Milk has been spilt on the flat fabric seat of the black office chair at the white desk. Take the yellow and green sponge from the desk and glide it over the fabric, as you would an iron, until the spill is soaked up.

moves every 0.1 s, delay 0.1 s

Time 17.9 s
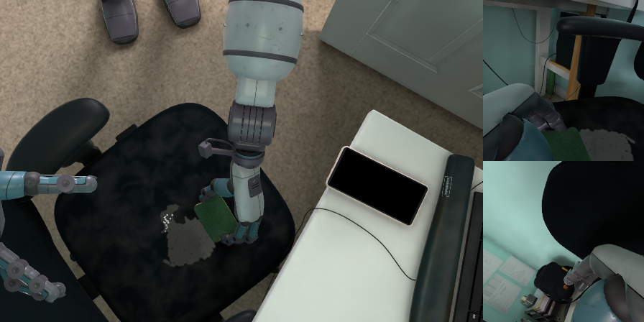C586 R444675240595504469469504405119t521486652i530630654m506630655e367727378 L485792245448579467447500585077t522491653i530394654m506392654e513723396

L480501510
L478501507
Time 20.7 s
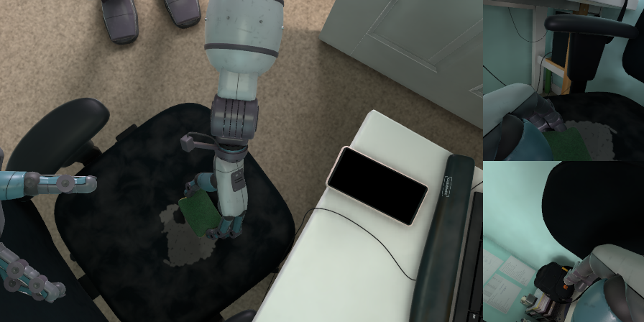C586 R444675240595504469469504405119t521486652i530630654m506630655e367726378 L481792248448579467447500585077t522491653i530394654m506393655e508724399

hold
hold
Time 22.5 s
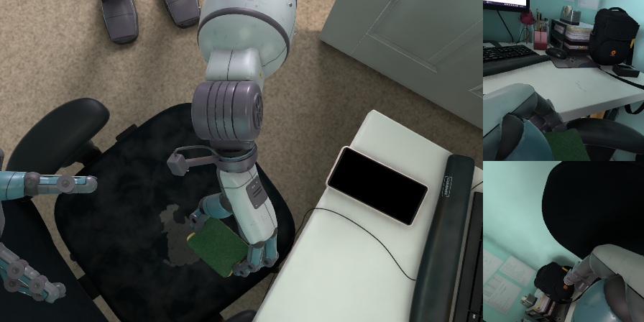C586 R444675240595504469469504405119t521486652i530630654m506630655e367726378 L495720233461578451422500563077t522491653i530394654m506392655e513721382

L536468489500490500500e506493479
L542480490500490500500e509494485
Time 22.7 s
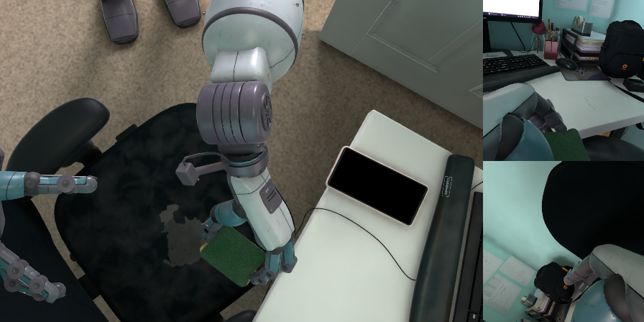C586 R444675240595504469469504405119t521486652i530630654m506630655e367726378 L500714231463578449419500558077t522491653i530394654m506392655e513720379

L548490492500491500500e513494491
L551500493500493499500
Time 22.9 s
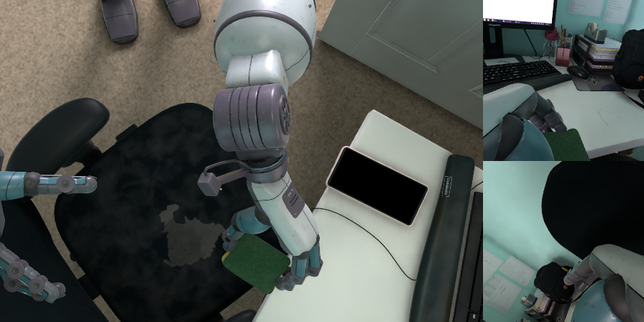C586 R444675240595504469469504405119t521486652i530630654m506630655e367726378 L509710229467578447415500552077t522491653i530394654m506392655e515718376

L549510494500494499500
L545519495500496500500
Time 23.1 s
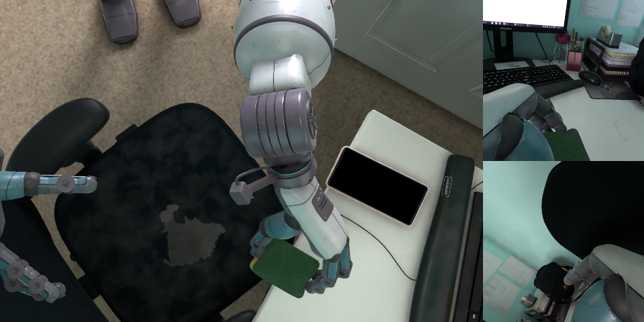C586 R444675240595504469469504405119t521486652i530630654m506630655e367726378 L521711227470578445412500548077t522491653i530394654m506392655e518717375

L532527497
L521531498e506501510
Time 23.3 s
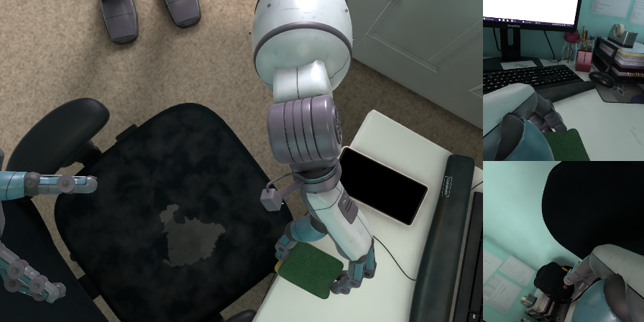C586 R444675240595504469469504405119t521486652i530630654m506630655e367726378 L530715226471578445411499546077t522491653i530394654m506392655e521716376

L510527499e502502509
L505519500e499501506
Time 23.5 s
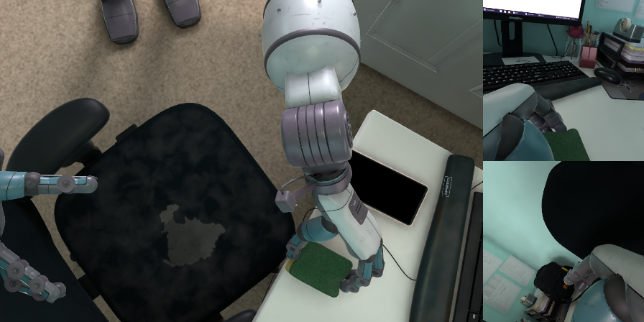C586 R444675240595504469469504405119t521486652i530630654m506630655e367727378 L533722226471578445411499546077t522491653i530394654m506392655e522717378

L501510500e498501503
Le499501501
